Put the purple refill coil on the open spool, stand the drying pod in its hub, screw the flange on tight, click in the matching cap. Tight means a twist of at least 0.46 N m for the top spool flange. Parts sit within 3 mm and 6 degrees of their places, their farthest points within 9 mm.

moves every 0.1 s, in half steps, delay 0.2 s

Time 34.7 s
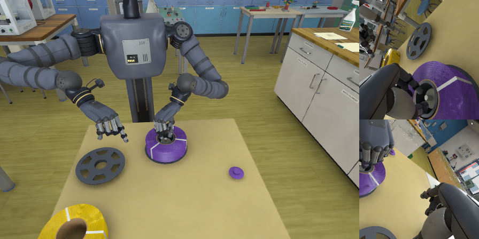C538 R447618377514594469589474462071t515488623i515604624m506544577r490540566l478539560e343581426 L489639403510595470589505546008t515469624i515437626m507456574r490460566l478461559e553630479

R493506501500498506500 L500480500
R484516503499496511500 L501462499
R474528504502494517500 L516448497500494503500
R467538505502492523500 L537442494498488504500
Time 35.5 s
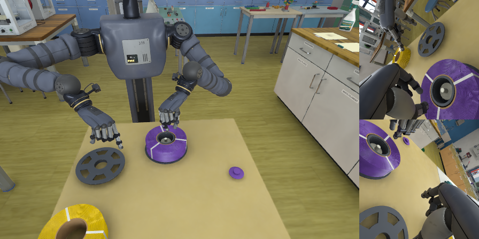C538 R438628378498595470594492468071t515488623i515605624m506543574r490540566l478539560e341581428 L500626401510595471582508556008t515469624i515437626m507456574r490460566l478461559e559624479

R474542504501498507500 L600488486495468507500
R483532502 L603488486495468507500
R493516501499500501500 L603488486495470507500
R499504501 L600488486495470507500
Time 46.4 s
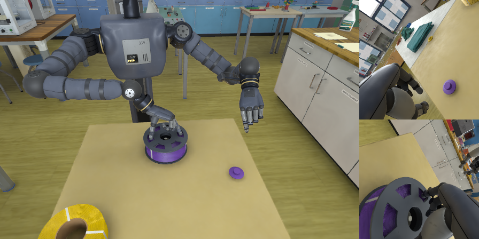C538 R490638403509595470598498521072t515487623i515605624m506543574r490540566l479539559e383586409 L562618392514594469528526592008t515469624i515437626m507456574r490460566l478461559e571619496

R500484494528500507500
R500488494528500507500
R499494496528500507500
R500498497522506507500
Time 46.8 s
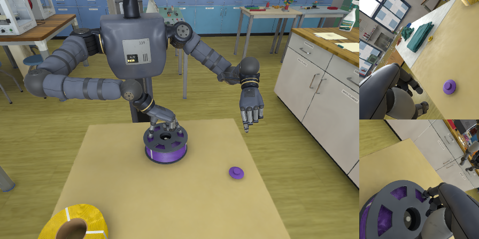C538 R490635402503599489598499521072t515487623i515605624m506543574r490540566l479539559e386585409 L562618392514594469528526592008t515469624i515437626m507456574r490460566l478461559e571619496

R500498497512520505500
R500498500504536502500
R499500501500550500500e486476499
R499500501499554499500
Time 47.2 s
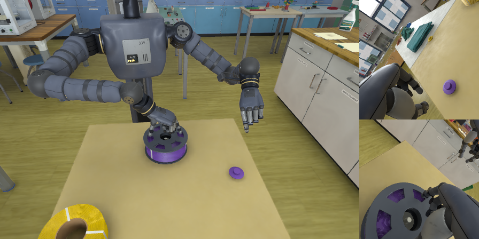C538 R490635402500600500600500506072t515487623i515605624m506543574r490540566l479539559e387584409 L563618392514594469528526592008t515469624i515437626m507456574r490460566l478461559e571619496

R500498500499548499500
R500506500500536500500
R500520500
R500526500500514500500
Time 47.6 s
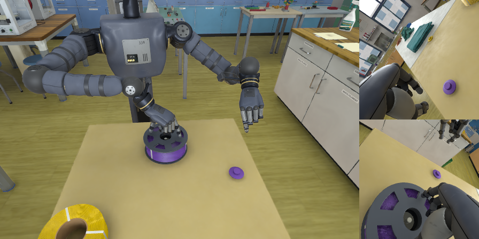C538 R489635402500600500596500472072t515487623i515605624m506543574r490540566l479539559e386581408 L562618392514594469528526592008t515469624i515437626m507456574r490460566l478461559e571619496

R500516500500532500500t500501500
R499514501501554501500t500502501i500501500
R500514500501572501500e533508498
R499514499501586501500t501502501e550512499
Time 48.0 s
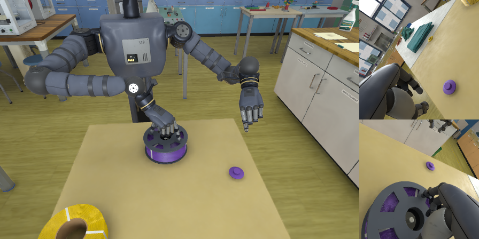C538 R490637403500600500586500449073t514486622i515606624m506543574r490540566l479539559e388583408 L562618392514594469528526592008t515469624i515437626m507456574r490460566l478461559e571619496

R499514499501592501500e562518501
R499514501501592501500t502503501e573518504
R499514501501590501500e580520509
R500514500500590503500e584520513
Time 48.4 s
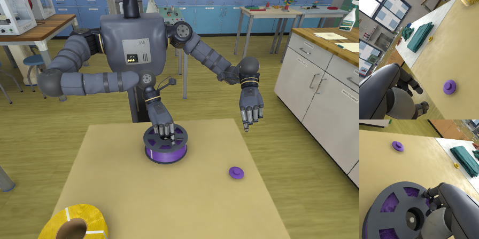C538 R490637402501600500537500407072t514487623i515605624m506543574r490540566l479539559e400585408 L562618392514594469528526592008t515469624i515437626m507456574r490460566l478461559e571619496

R500514500500592503500i500501500e584506516
R499514501501586501500e578476516
R499514501503572503500t503503501e567462515
R499508499501552504500t503503501e546472512
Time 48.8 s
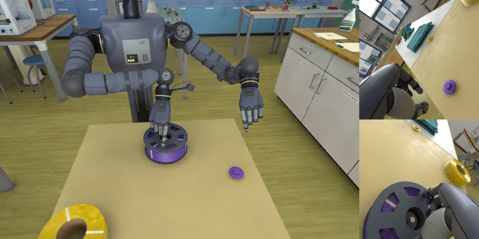C538 R490637402501600500472500404073t514487623i515606623m506543574r490540566l479539559e417584411 L562618392514594469528526592008t515469624i515437626m507456574r490460566l478461559e571619496

R499494499500526503500t503503501e525476507
R500484500501498501500e501462499
R499488501500466500500e476458492
R499494501500436500500t499499500e455468486
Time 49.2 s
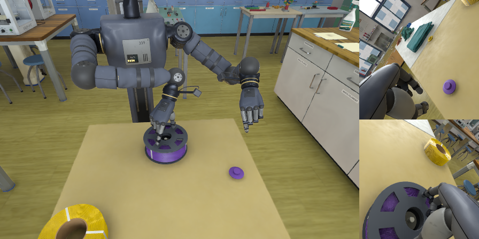C538 R490635402500600500452500412070t516490623i515606623m506543574r490540566l479539559e423577412 L563618392514594469528526592008t515469624i515437626m507456574r490460566l478461559e571619496

R497498500500412500500t498498499i500499500
R497500500500398500500
R500500500500392500500
R499500501500392500500t500499500
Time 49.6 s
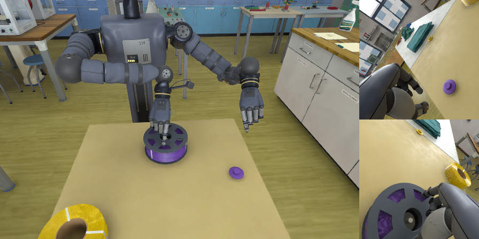C538 R490635402500600500512500401071t515489623i515605624m506543574r490540566l479539559e409572409 L562618392514594469528526592008t515469624i515437626m507456574r490460566l478461559e571619496

R499500501501396499500
R500500500501402499500e431498500
R499500499501412499500
R499498499501422499500
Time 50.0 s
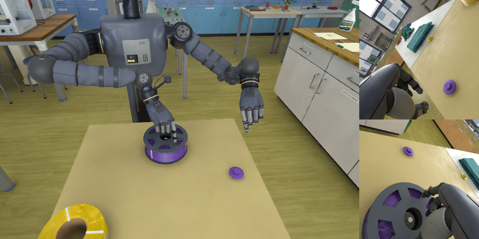C538 R489635403499600500579501438072t515487623i515605623m506543574r490540566l479539559e391571408 L562618392514594469528526592008t515469624i515437626m507456574r490460566l478461559e571619496

R501498499501428499500
R503498497500430497500
R500500497499432499500
R499500499500430500500e513552499
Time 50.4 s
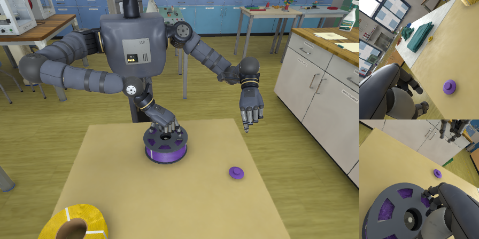C538 R490635403500600500600500490072t515488623i515605623m506543574r490540566l479539559e387573408 L562618392514594469528526592008t515469624i515437626m507456574r490460566l478461559e571619496

R499500501500422500500
R500502500500414500500
R500502500500408500500
R501500501500398500500e589512506
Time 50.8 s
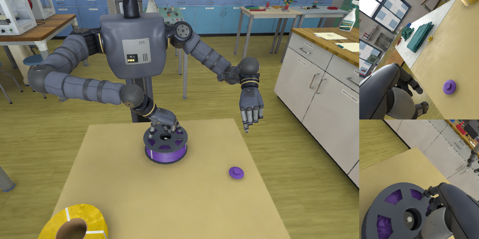C538 R489635402500600500589500546072t515488623i515605623m506543574r490540566l479539559e393583408 L562618392514594469528526592008t515469624i515437626m507456574r490460566l478461559e571619496

R501500501500392500500
R501500501499392501500
R500500500497392500500e617484529
R499500499497392500500
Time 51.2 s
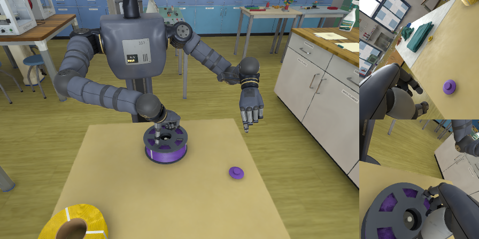C538 R489635403500600501530499595072t515488623i515605623m506543574r490540566l479539559e415585411 L562618392514594469528526592008t515469624i515437626m507456574r490460566l478461559e571619496

R499498499499402501500
R500500500497420503500e575480535
R499500499497448503500
R497498497497478503500
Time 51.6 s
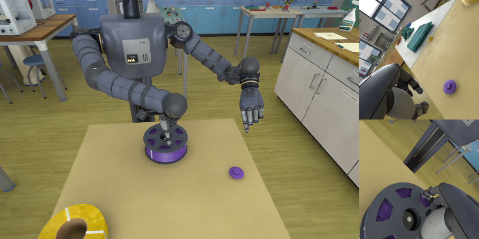C538 R490635403501600501460499591072t515488623i515605623m506543574r490540566l479539559e436581418 L563618392514594469528526592008t515469624i515437626m507456574r490460566l478461559e571619496

hold
hold
hold
hold
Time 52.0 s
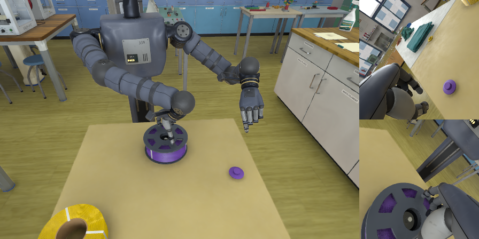C538 R489635402500600500451500587072t515488623i515605623m506543574r490540566l479539559e438580419 L562618392514594469528526592008t515469624i515437626m507456574r490460566l478461559e571619496

hold
hold
hold
hold
R500500500
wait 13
R499514501500498500500
R499526501500500500500
R499520501500526500500
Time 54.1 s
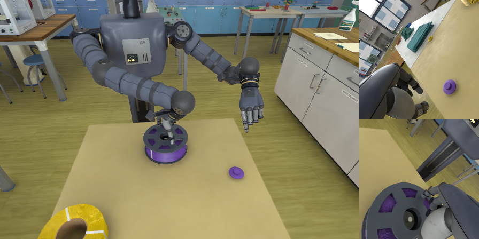C538 R489635402500600500451500587072t515488623i515605623m506543574r490540566l479539559e438581420 L562618392514594469528526592008t515469624i515437626m507456574r490460566l478461559e571619496

R499512499500556500500e456510478
R499514499501582499500e427512463
R499514499499600499500e396514456
R499514499500608500500e380520462
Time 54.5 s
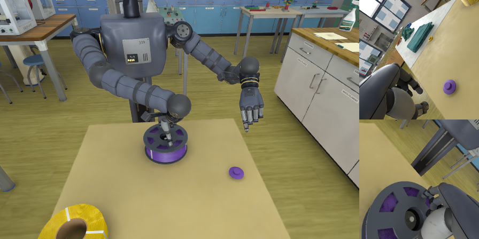C538 R489637403499600500476500597073t515487623i515606623m506543574r490540566l479539559e429582415 L562618392514594469528526592008t515469624i515437626m507456574r490460566l478461559e571619496

R499514499501610499500t501501500e378514469
R500514500500610500500
R497514500500608500500i501498501
R497514500501600499500i501496501e407484495
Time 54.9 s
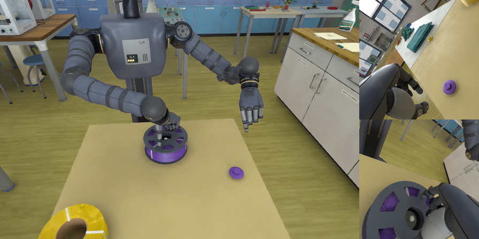C538 R489637403500600500554500584073t515487623i515607623m506543574r490540566l479539559e405584408 L562618392514594469528526592008t515469624i515437626m507456574r490460566l478461559e571619496

R499512501500590500500i501494502e434458498
R499512501500580500500t501502501i501493502e462444499
R497514500500572500500i501492503
R497514500501566501500t501503501i501490503
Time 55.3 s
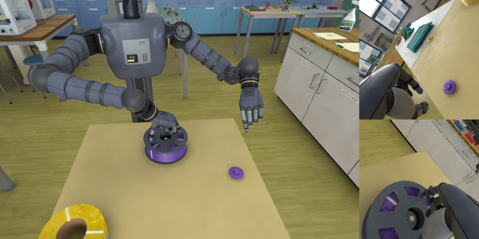C538 R489637403500600499596500528073t515487622i515606623m506543574r490540566l479539559e390575408 L562618392514594469528526592008t515469624i515437626m507456574r490460566l478461559e571619496

R496514501501562501500i500489503e500462503
R496514501501562501500i500489503e503502500
R496514501503566503500t502504501i500488503e500542497
R496514501501570501500i501487503e506566495
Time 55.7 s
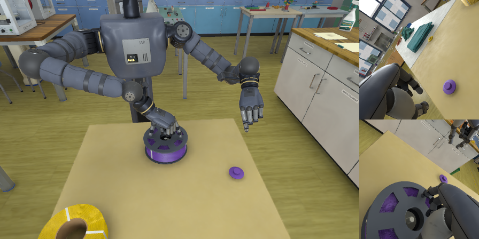C538 R490637403501600499598499480073t514486622i515604624m506543574r490540566l479539559e388568408 L562618392514594469528526592008t515469624i515437626m507456574r490460566l478461559e571619496

R496514501501580501500t503504501e524558497 Le500502500
R496514501501594501500t503505501
R499514501500604503500
R500514503503608503500e593518505
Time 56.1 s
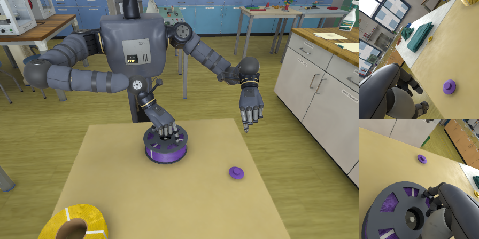C538 R489637402501600500572499430071t515487622i516604624m506543574r490540566l479539559e393578408 L562618392514594469528526592008t515469624i515437626m507456574r490460566l478461559e571619496

R500516503501610501500e601508511
R499516501501610501500e602514518
R499516501503598503500e588506520
R500516503503582503500e575492521
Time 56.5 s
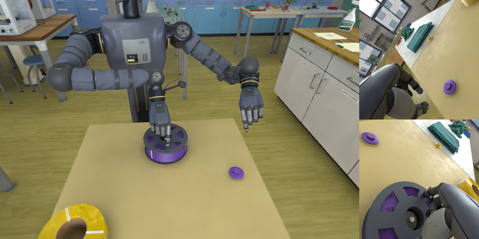C538 R489637402501600499499499400071t515488622i515604624m506543574r490540566l479539559e413580410 L562618392514594469528526592008t515469624i515437626m507456574r490460566l478461559e571619496

R499506501503554503500e545488514
R499490501501522501500
R500484500501488501500t500504501
R501490501500456500500t499500500i500495501
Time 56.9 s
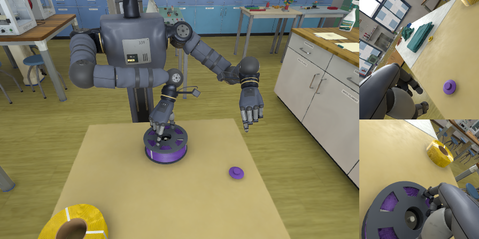C538 R489637402500600500450500413069t517489623i516602624m506543574r490540566l479539559e423578412 L562618392514594469528526592008t515469624i515437626m507456574r490460566l478461559e571620496

R499498501500428500500t498497500i499510498e441476483
R497498500501406499500i499513497
R499498499501396499500e406478482
R500500500500394500500
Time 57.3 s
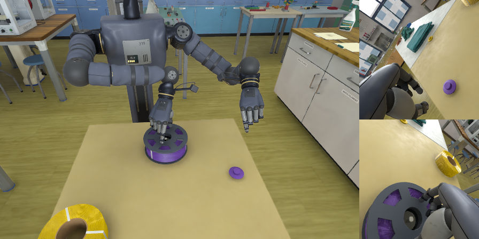C538 R489635403500600500488500401067t515489623i515598626m506543574r490540566l479539559e412573409 L563618392514594469528526592008t515469624i515437626m507456574r490460566l478461559e571619496

R500500500500394500500i500502499e411490494
R499500501501396499500i500501500
R497498500501404499500
R499500499500418497500e457492503
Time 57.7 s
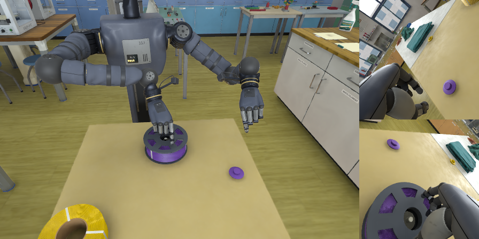C538 R489636403499600500563501423071t515488623i515605624m506543574r490540566l479539559e393571408 L562618392514594469528526592008t515469624i515437626m507456574r490460566l478461559e571619496

R500500497500428497500
R500498497501432499500
R501498499500432500500
R501500499500432500500
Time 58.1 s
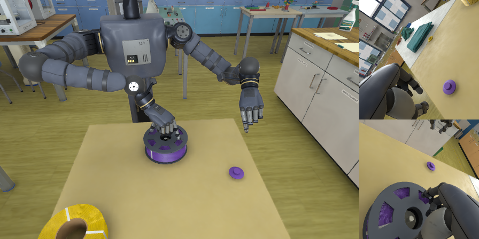C538 R489636403499600500596501473072t515488623i515606624m506543574r490540566l479539559e387570408 L562618392514594469528526592008t515469624i515437626m507456574r490460566l478461559e571619496

R500500500500430500500e514556498
R500500500500422500500
R500500500500416500500
R500500500500408500500e569528502
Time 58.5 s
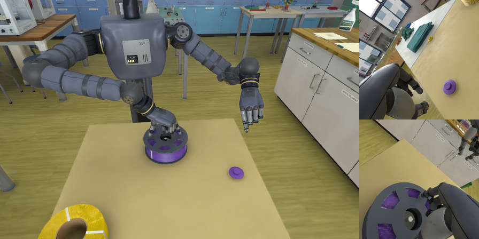C538 R489635403499600500597501525072t515488623i515606624m506543574r490540566l479539559e391580408 L562618392514594469528526592008t515469624i515437626m507456574r490460566l478461559e571619496

R500502500500398500500
R501500501500392500500
R501500501500390500500e615494523
R500500500500392500500
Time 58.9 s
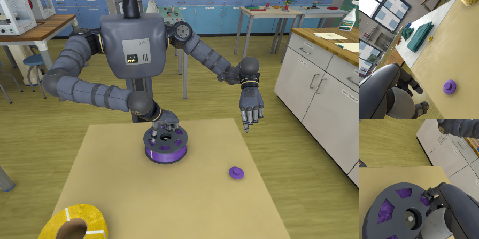C538 R489636402500600500556500583072t515488623i515606624m506543574r490540566l479539559e409585409 L562618392514594469528526592008t515469624i515437626m507456574r490460566l478461559e571619496

R499500499497392500500
R499500499496404501500e593476538
R500498500497422503500
R499498499499450501500
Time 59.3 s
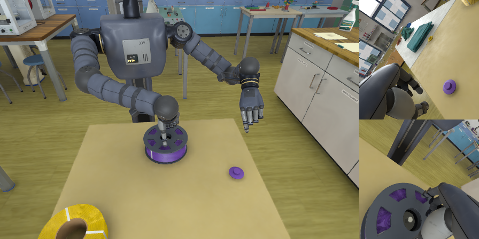C538 R489636403501600501479499598072t515488623i515606624m506543574r490540566l479539559e432582416 L563618392514594469528526592008t515469624i515437626m507456574r490460566l478461559e571619496

R499500499499480501500
hold
hold
hold
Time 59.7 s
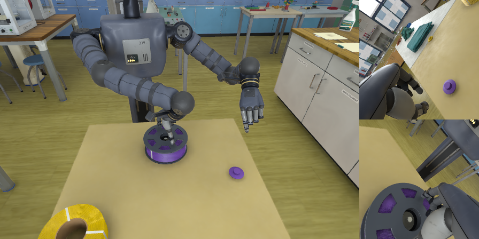C538 R489635403500600500451500587072t515488623i515606624m506543574r490540566l479539559e438581419 L562618392514594469528526592008t515469624i515437626m507456574r490460566l478461559e571619496

R500514500500498500500
R500532500
R499534499500518500500
R499530499500544500500
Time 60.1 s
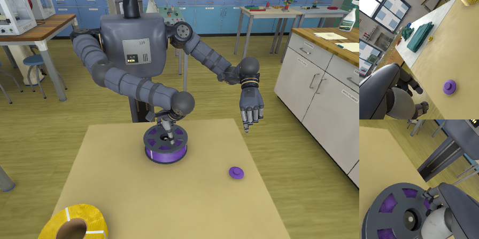C538 R489637403500600500450500587072t515488623i515606624m506543574r490540566l479539559e438582420 L562618392514594469528526592008t515469624i515437626m507456574r490460566l478461559e571619496

R500534497500568500500t501501500
R500536497500584500500
R500540497500592500500
R500542497501594501500i501498501
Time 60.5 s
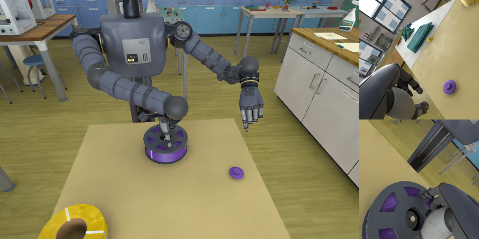C538 R489638403500600499485501599073t515487623i514607623m506543574r490540566l479539559e427585414 L562618392514594469528526592008t515469624i515437626m507456574r490460566l478461559e571619496

R497542497501594501500t501502501i502498501
R497544497501594501500i502498501
R497544497501594501500t501503501
R497546497501594501500i502498501
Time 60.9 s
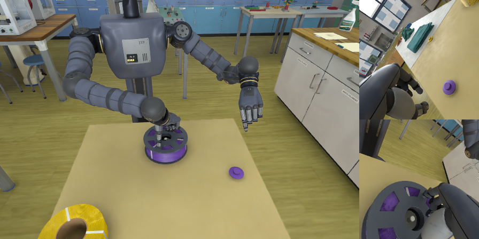C538 R489638403501600499552500585074t515486622i515607623m506543574r490540566l479539559e406590410 L562618392514594469529526592008t515469624i515437626m507456574r490460566l478461559e571619496

R496548496501594501500t501504501
R495548497503594503500i501498501
R495550497503594503500
R494550500504592502500t501506502
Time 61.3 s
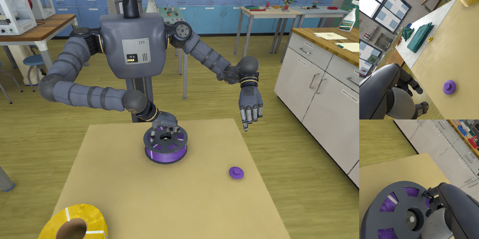C538 R490638403501600498595500531074t515485622i516606624m506543574r490540566l479539559e389589409 L562617393514594469529526592008t515469624i515437626m507456574r490460566l478461559e571619496

R494550500504592502500i501498501
R494552500504586502500t502507502
R493552498503576500500
R493552498503572500500
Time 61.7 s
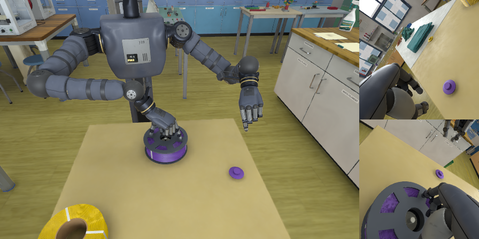C538 R490638403500600499593499464074t513485622i515605624m506543574r490540566l479539559e387587409 L562617393514594469528526592008t515469624i515437626m507456574r490460566l478461559e571619496

R494552500503578500500t505507502
R494552500501576501500
R494552500501566501500t506506501
R494550500500556500500
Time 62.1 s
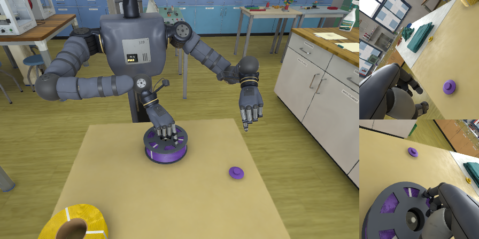C538 R490638402500600500559500420074t512486622i515606623m506543574r490540566l479539559e396591409 L562617393514594469528526592008t515469624i515437626m507456574r490460566l478461559e571619496

R496550501500546500500
R496550501500538503500t506506501
R497550500500532503500
R497550500499530501500t506505502i503495502
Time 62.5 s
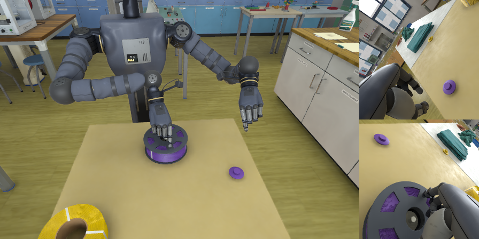C538 R490638403501600501525501403074t514486622i514607623m506543574r490540566l479539559e404595410 L562617393514594469529526592008t515469624i515437626m507456574r490460566l478461559e571619496

R497550500497528503500
R497548500498528504500t505505502i503494503
R499548501500530503500t506506502
R499550501500530503500
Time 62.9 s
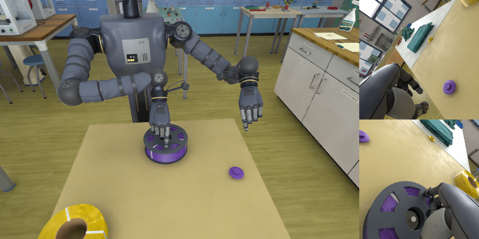C538 R489638402501600500503500400075t514486621i516607623m506543574r490540566l479539559e409597412 L562617393514594469529526592008t515469624i515437626m507456574r490460566l478461559e571619496

R499548501501528504500
R499548501501528504500t508506501i501495502
R499548501501530504500t509505501
R499550499501532504500t512505501i499494502
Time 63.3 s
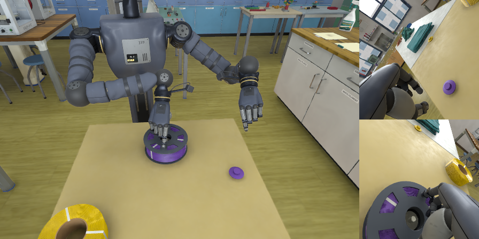C538 R489639402502600500483500401074t511486622i518607624m506543574r490540566l479539559e415599413 L562617393514594469528526592008t515469624i515437626m507456574r490460566l478461559e571619496

R499548499501532504500t514504501i498493502
R497548500501534504500t518504502i497492502
R496550498501534504500t518504502i495491502
R496550496501530504500i494490503
